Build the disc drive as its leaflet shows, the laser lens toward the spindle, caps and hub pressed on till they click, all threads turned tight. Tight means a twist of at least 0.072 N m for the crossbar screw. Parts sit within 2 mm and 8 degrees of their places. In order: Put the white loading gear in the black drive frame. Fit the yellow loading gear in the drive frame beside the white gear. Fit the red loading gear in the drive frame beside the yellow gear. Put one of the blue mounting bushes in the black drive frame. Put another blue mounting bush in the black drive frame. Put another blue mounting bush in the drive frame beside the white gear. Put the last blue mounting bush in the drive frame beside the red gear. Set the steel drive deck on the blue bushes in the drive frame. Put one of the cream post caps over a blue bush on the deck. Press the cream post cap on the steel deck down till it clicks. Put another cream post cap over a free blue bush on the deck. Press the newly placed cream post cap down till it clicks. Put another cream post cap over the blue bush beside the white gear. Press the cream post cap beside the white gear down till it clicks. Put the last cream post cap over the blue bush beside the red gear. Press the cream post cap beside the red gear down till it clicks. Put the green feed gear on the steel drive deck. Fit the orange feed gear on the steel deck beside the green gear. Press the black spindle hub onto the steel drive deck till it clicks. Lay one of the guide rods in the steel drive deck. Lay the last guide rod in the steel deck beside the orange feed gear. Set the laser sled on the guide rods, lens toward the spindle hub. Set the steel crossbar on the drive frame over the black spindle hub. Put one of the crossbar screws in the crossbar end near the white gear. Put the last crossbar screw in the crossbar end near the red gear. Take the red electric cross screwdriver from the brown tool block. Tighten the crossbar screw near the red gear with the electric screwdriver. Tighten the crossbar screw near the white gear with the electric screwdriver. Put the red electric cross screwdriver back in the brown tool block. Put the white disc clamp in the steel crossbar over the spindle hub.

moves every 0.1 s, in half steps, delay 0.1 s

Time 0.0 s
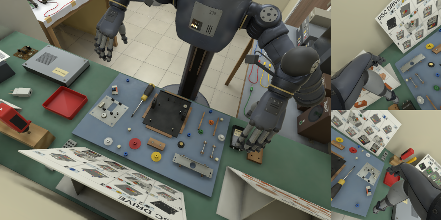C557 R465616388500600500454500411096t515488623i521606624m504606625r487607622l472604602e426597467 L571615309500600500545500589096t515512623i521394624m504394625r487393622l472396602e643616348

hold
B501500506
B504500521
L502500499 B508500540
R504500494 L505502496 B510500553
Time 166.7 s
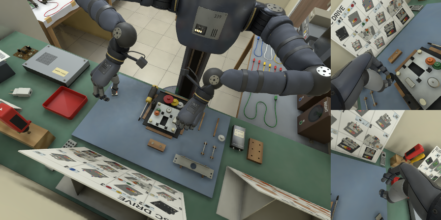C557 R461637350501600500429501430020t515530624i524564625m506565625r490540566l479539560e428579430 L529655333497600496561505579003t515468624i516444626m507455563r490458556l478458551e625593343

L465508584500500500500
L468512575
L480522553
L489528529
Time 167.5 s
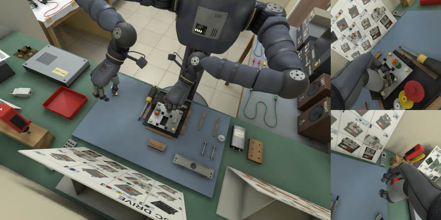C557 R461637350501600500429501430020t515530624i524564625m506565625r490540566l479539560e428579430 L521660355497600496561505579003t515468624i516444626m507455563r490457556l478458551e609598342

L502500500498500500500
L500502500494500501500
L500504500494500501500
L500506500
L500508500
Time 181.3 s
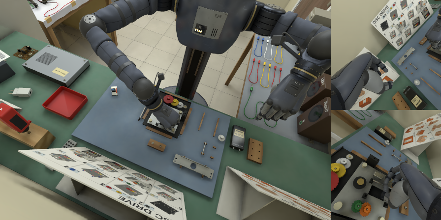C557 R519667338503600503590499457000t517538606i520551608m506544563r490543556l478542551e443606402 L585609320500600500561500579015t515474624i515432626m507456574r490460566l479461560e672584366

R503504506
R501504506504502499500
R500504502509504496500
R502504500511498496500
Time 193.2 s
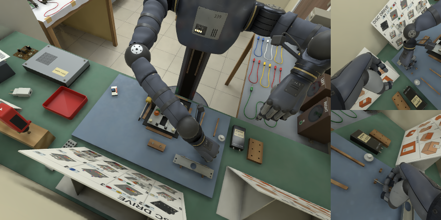C557 R557674312504599510592500462000t517538606i519552608m507544572r490540564l479539557e486613377 L585609320500600500561500579015t515474624i515432626m507456574r490460566l479461560e672584366

Rm500500497
Rm500500497r500500497l500500498
Rm500500497r500500497l500500498
hold
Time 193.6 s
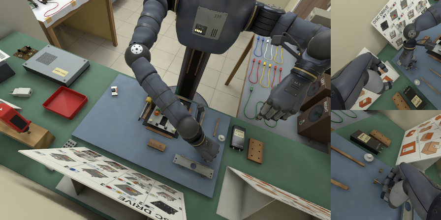C557 R557674312504599510592500462000t518538606i519551608m507544568r490540561l479540555e486613376 L585609320500600500561500579015t515474624i515432626m507456574r490460566l479461560e672584366

R500498500m500500497r500501497l500501498
R500494502
R500488502
R498476500m500501498r499501499l500501499
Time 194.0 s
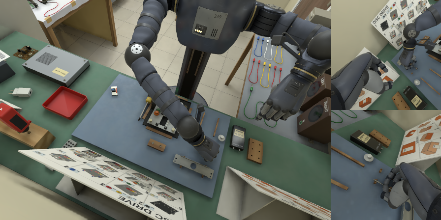C557 R558674312504599510592500462000t518538606i519551608m507544565r490541557l479540552e485613376 L585609320500600500561500579015t515474624i515432626m507456574r490460566l479461560e672584366

R494456501
R478446514e462462503
R451448532i501495497r500502499l500501499
R427462545
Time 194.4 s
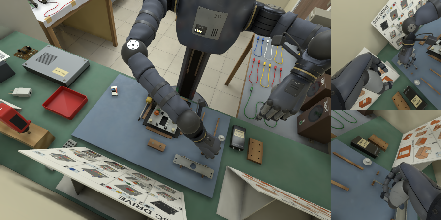C557 R556665314504599510592500462000t518538606i519551608m507545563r490542557l478541551e481608377 L585609320500600500561500579015t515474624i515432626m507456574r490460566l479461560e672585366

R416480553
R413492555
R413498555e414490553
R413500555
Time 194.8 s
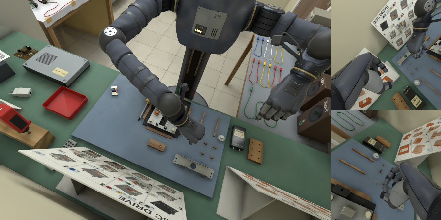C557 R538660325504599510592500461000t518538606i520551608m507545563r490543556l478542551e461605386 L584609320500600500561500579015t515474624i515432626m507456574r490460566l479461560e672585366

R413502555
R415508555
R420512552
R438520540e459504551
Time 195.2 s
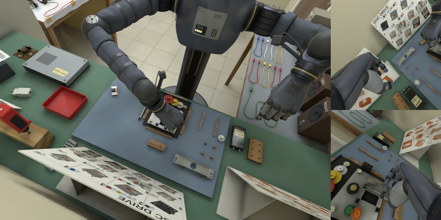C557 R520661337504599510592500461000t518538606i520551608m507545563r490543556l478542551e444604400 L585609320500600500561500579015t515474624i515432626m507456574r490460566l479461560e672585366

R466530523e479506528
R485528509
R494516501
hold
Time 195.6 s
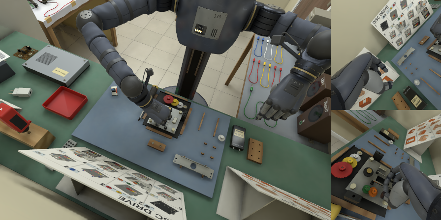C557 R511666343504599510592500462000t518538606i520551608m507545563r490543556l478542551e439606407 L585609321500600500561500579015t515474624i515432626m507456574r490460566l479461560e672585366

hold
hold
R502502500494502503500
R502502498491506504500
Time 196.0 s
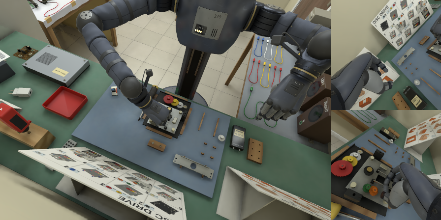C557 R510666343504599510592500461000t518538606i520551608m507545563r490543556l478542551e439606407 L585609320500600500561500579015t515474624i515432626m507456574r490460566l479461560e672585366

R500502498489508504500
R500502500489506504500
R500506500492504502500
R500510500496502501500
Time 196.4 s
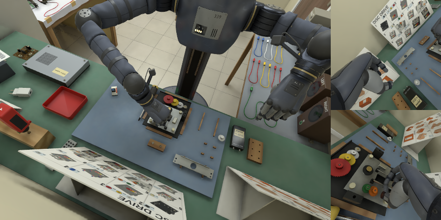C557 R510667342501600502590500457000t518538606i520551608m507545563r490543556l478542551e437605409 L585609320500600500561500579015t515474624i515432626m507456574r490460566l479461560e672585366

R503508504498500500500
R503502506
R501502506506502497500
R500504502509504496500
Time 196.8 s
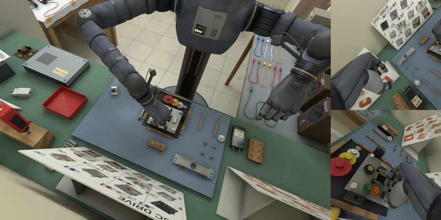C557 R511668343501600501590499457000t518538606i520551608m507545563r490543556l478542551e437606410 L585609320500600500561500579015t515474624i515432626m507456574r490460566l479461560e672585366

R502506500511498496500
R502506498513492495500
R502504498509496496500
R500502500504502499500
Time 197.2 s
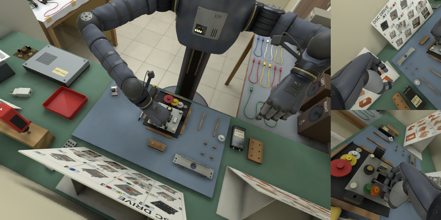C557 R511669343505599510591500458000t518538606i520551608m507545563r490543556l478542551e438607408 L585609320500600500561500579015t515474624i515432626m507456574r490460566l479461560e672585366

R498502500
hold
hold
hold
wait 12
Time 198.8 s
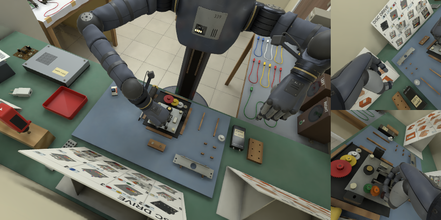C557 R511669343505599511590500457000t518538606i520551608m507545563r490543556l478542551e439608408 L585609320500600500561500579015t515474624i515432626m507456574r490460566l479461560e672585366

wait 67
Rt501504498i500495496
hold
hold
hold
hold
hold
hold
hold
hold
hold
hold
hold
hold
hold
hold
hold
hold
hold
Rt501503499i501496497
Rt500501500i500498499
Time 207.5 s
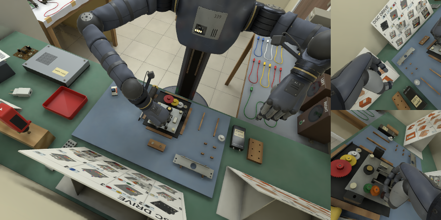C557 R511669343505599511590500457000t518538606i519551608m507545563r490543556l478542551e439608408 L585609320500600500561500579015t515474624i515432626m507456574r490460566l479461560e672585366

Rt500499500i500501500
Rt500498500i500502500
Rt500496500i499503500
Rt500495500i499505500
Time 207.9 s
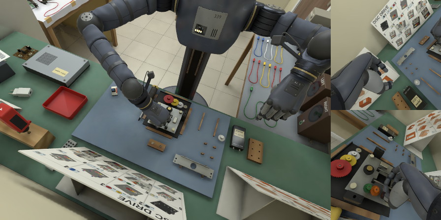C557 R511669343505599511590500457000t518537606i519552608m507545563r490543556l478542551e439608408 L585609320500600500561500579015t515474624i515432626m507456574r490460566l479461560e672585366

Rt500493502i499510500m500500503r500498504l500498503
Rt500497501i499508500m500500506r500499503
Rr500498507l501498506
Rm500500506r500500504l501500504
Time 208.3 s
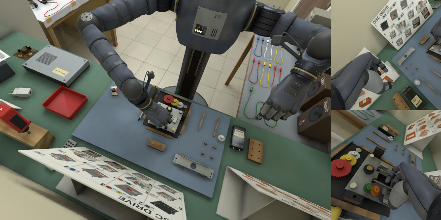C557 R511670343505599511590500457008t518530607i518561608m507544566r490542558l478540553e439608408 L585609320500600500561500579015t515474624i515432626m507456574r490460566l479461560e672585366

Rm500499505r500500504l501500502
R500490500m500499505r500500502l500500502
R500478500r500500502
R500470500
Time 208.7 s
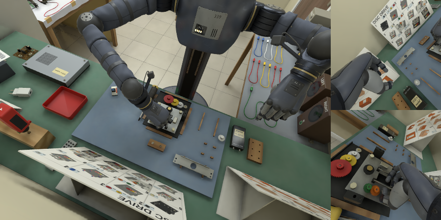C557 R511669343505599511590500457007t518531607i518562608m507543573r490541563l479540557e439607408 L585609320500600500561500579015t515474624i515432626m507456574r490460566l479461560e672585366

R500466500r500499501l500500502e498480498
R502464500r500499501e498478498
R500466500l501500501e498484500
R500478502502500500500r500500501e498488500
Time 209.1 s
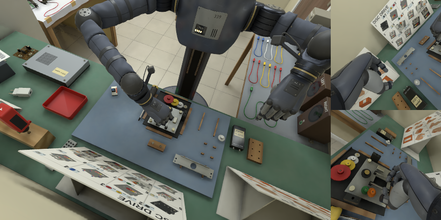C557 R511662343505599510590500457007t518531607i518563608m507543574r490541565l478540559e438604408 L585609320500600500561500579015t515474624i515432626m507456574r490460566l479461560e672585366

Rr500500501
R500498500
hold
hold
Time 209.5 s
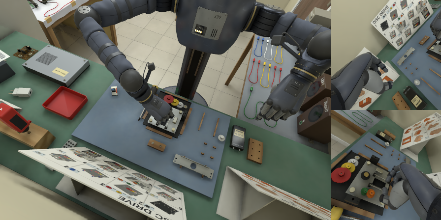C557 R511659343505599511590500457007t518531607i518563608m507543574r490541566l479540559e438602408 L585609320500600500561500579015t515474624i515432626m507456574r490460566l479461560e672585366

R500488500
R500470500
R500450500
R500436500
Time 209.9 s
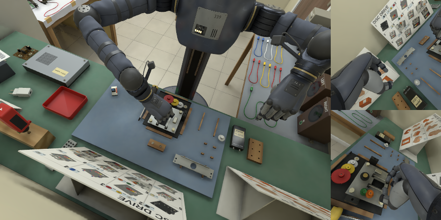C557 R511656343505599511590500457007t518531607i518563608m507543574r490540566l479540559e438601408 L585609320500600500561500579015t515474624i515432626m507456574r490460566l479461560e672585366

R500432500
R500434502
R500446502e500474498
R500462500e500480500
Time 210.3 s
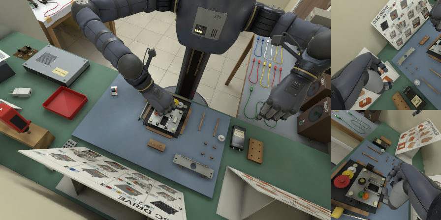C557 R511642343505599511590500457007t518531607i518563608m507543574r490540566l479540559e437595408 L585609320500600500561500579015t515474624i515432626m507456574r490460566l479461560e672585366

R500480498e500490500
R500494500e500498500
Re500500500
hold
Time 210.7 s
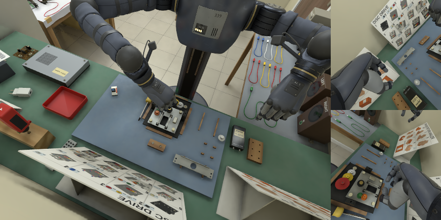C557 R511636343505599511590500457007t518531607i518563608m507543574r490540566l479540559e437593408 L585609320500600500561500579015t515474624i515432626m507456574r490460566l479461560e672584366

hold
R500500500498500500500
R499502496496502501500
R500506488492502502500
R498508480488502502500
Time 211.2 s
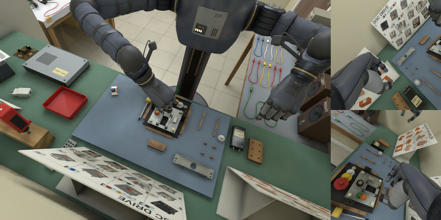C557 R511637342505599509590500456007t518531607i518563608m507543574r490540566l479540559e437593408 L585609320500600500561500579015t515474624i515432626m507456574r490460566l479461560e672584366

R497508474482502503500
R496508468479504506500e500496500
R497508462473504507500e500494500
R498504458469502506500e500498500
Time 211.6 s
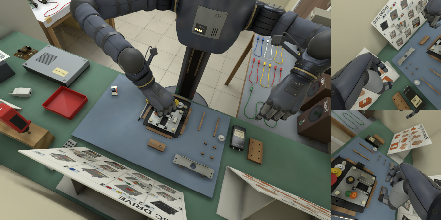C557 R510638335501600495589497455007t518531607i518563608m507543574r490540566l479540559e437593408 L585609320500600500561500579015t515474624i515432626m507456574r490460566l479461560e672584366

R497502454465500507500e500500500
R498496449459500508500e500500500
R503492451454496507500e500500500
R509484451450492505500e500500500
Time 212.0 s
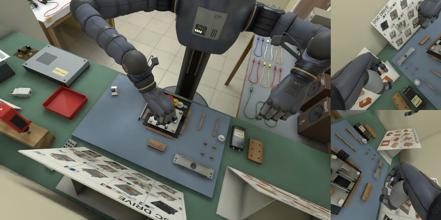C557 R509638324495594468589489457007t518531607i518563608m507543574r490540566l479540559e437593408 L585609320500600500561500579015t515474624i515432626m507456574r490460566l479461560e672585366

R514478455448488506500e500500500
R521472463444484507500e500502500
R531464472442478507500e500502500
R540458484442472507500e500502500
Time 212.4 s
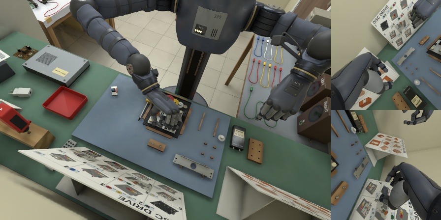C557 R513632313496574433594480473007t518531607i518563608m507543574r490540566l479540559e437593408 L585609320500600500561500579015t515474624i515432626m507456574r490460566l479461560e672585366

R550448496440466507500e502500498
R559438509437460510500e502492498
R566436524435456512500
R571440541438450516500e507484493
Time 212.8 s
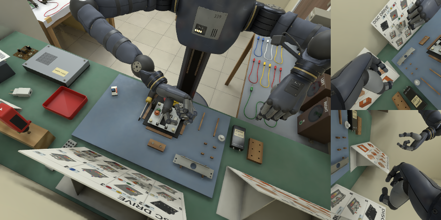C557 R525619312515537408598483509007t518531607i518563608m507543574r490540566l479540559e437592408 L585609320500600500561500579015t515474624i515432626m507456574r490460566l479461560e672584366

R575452561440446518500
R574470579443440521500
R569488593446436525500e507482493
R559506605450432528500e507486493
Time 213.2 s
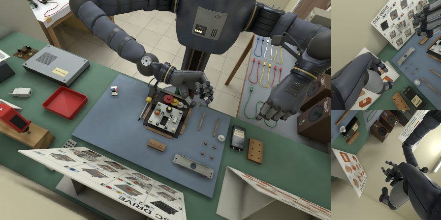C557 R543608327551501414585510551007t518531607i518563608m507543574r490540566l479540559e439588406 L585609320500600500561500579015t515474624i515432626m507456574r490460566l479461560e672585366

R544526614455432531500e505486495
R526546615458430535500e509482492
R507562613463430540500e509482492
R491562603460432544500e509472494
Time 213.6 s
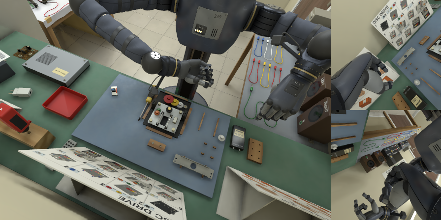C557 R553615353588495453544549576007t518531607i518563608m507543574r490540566l479540559e440585405 L585609320500600500561500579015t515474624i515432626m507456574r490460566l479461560e672584366

R476556588452432548500e511464494
R463552572450432548500e515456493
R449550555451436550500e515456495
R436548537453440552500e514456499
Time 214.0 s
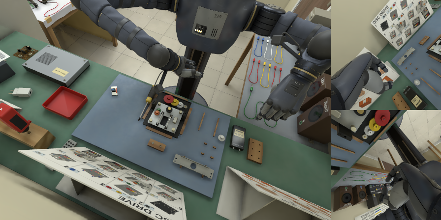C557 R547629374598521499484578560007t518531607i518563608m507543574r490540566l479540559e442578404 L585609320500600500561500579015t515474624i515432626m507456574r490460566l479461560e672584366

R424542519457446553500e515454501
R419532503460450555500e518458499
R417522490463454554500e516462499
R419512479465460553500e515464501
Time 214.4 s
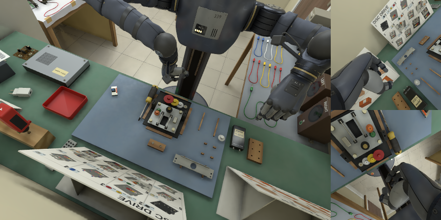C557 R529639378576561522436574518007t518531607i518563608m507543574r490540566l479540559e444570405 L585609320500600500561500579015t515474624i515432626m507456574r490460566l479461560e672584366

R421500472467464551500e515466503
R427490469471468548500e513468504
R432482466472474544500e513470504
R441476467473478542500e511472504
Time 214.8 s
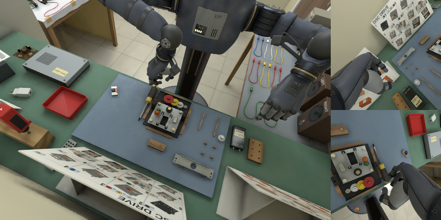C557 R511640372542588520412545484007t518531607i518563608m507543574r490540566l479540559e447563406 L585609320500600500561500579015t515474624i515432626m507456574r490460566l479461560e672585366

R449472469477480537500e511476504
R458470471480484532500e511478504
R465470474483488528500e509482504
R470474479484492525500e507486503
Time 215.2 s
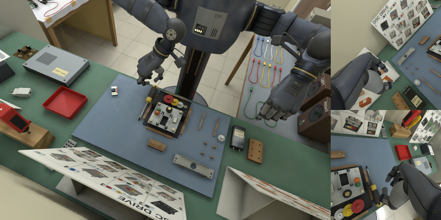C557 R499634365515599509407517467007t518531607i518563608m507543574r490540566l479540559e449557407 L585609320500600500561500579015t515474624i515432626m507456574r490460566l479461560e672584366

R477478484487494519500
R484482489490494514500
R491488494494496509500
R495494497
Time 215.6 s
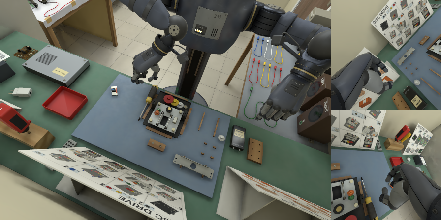C557 R493630361501600501408501461007t518531607i518563608m507543574r490540566l479540559e450555408 L585609320500600500561500579015t515474624i515432626m507456574r490460566l479461560e672584366

hold
hold
hold
R487512509500510502500t500495500i500505500
R472526515498522502500
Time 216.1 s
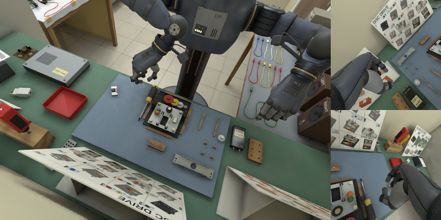C557 R493629361500600500408500462007t518531607i518563608m507543574r490540566l479540559e450554408 L585609320500600500561500579015t515474624i515432626m507456574r490460566l479461560e672584366

R463534521498540502500
R457538522499554504500
R456542525499560504500
R456542525497562505500
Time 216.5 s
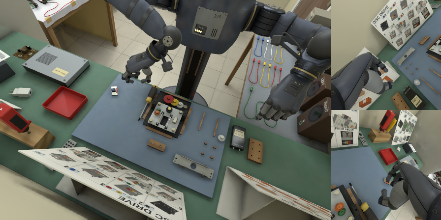C557 R484637366497600499400497494014t518526607i518567608m507543574r490540566l479540559e449558406 L584609320500600500561500579015t515474624i515432626m507456574r490460566l479461560e672584366

R456540525497562505500i499500500
R456540525497562505500
R456540525497562505500e484526503
R456540525494562503500e483526507
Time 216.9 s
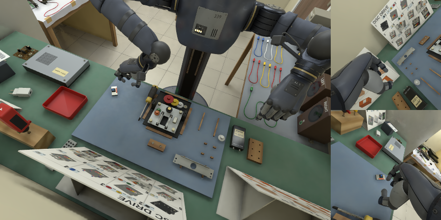C557 R474646372494600499409495540014t518526607i517568608m507543574r490540566l479540559e446565405 L585609320500600500561500579015t515474624i515432626m507456574r490460566l479461560e672584366

R456540525493562503500e476528515
R456542525494562503500e475530517
R456542525494560503500
R458544524493560503500
